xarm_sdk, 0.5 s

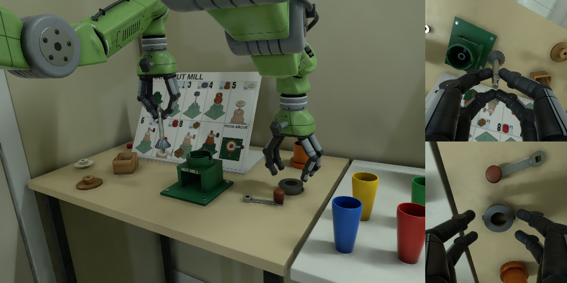R 638 -135 856, 0 0 -100, 20 98 0, 58, tips 18 -37 147, 18 37 147, -18 37 147, -18 -37 147. L 583 180 996, 0 1 -100, -27 96 1, 6, tips 18 10 146, 18 -12 146, -18 -5 146, -18 5 146. Base. Camera -73 -294 1160, 85 44 -30, 44 -90 -6
right.set_servo_cartesian([638.1, -135.0, 856.5, 179.9, -0.1, 168.3])
right.set_gripper_position(392)
right.move_thumb(18.4, -37.2, 146.5)
right.move_index(18.4, 36.9, 146.8)
right.move_middle(-18.4, 36.9, 146.8)
right.move_ring(-18.4, -37.3, 146.6)
left.set_servo_cartesian([582.7, 180.5, 995.7, 179.7, -0.1, -164.6])
left.set_gripper_position(42)
left.move_thumb(18.4, 10.1, 146.0)
left.move_index(18.4, -12.1, 145.8)
left.move_middle(-18.4, -5.2, 146.3)
left.move_ring(-18.4, 5.4, 146.3)
base.move(0.0, 0.0, 0.0)

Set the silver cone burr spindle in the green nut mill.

right.set_servo_cartesian([638.1, -135.5, 856.6, 179.8, -0.1, 168.3])
right.set_gripper_position(394)
right.move_thumb(18.4, -37.8, 146.5)
right.move_index(18.4, 36.7, 146.5)
right.move_middle(-18.4, 36.7, 146.5)
right.move_ring(-18.4, -38.2, 146.5)
left.set_servo_cartesian([608.4, 92.9, 996.6, 180.2, -0.2, -170.6])
left.set_gripper_position(2)
left.move_thumb(18.4, -0.7, 140.8)
left.move_index(18.4, 4.5, 138.0)
left.move_middle(-18.4, 12.9, 136.8)
left.move_ring(-18.4, -12.7, 136.7)
